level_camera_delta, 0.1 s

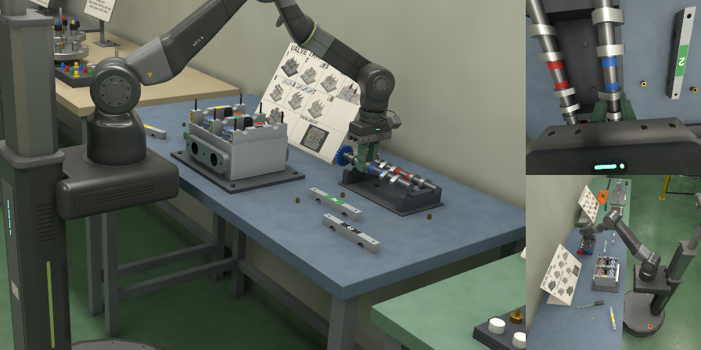R 300 623 1706, -1 100 1, -82 0 -57, 22. Base. Camera 695, 2 36 93, 100 -5 0

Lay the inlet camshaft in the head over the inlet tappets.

R492447503499500499478 B500500500
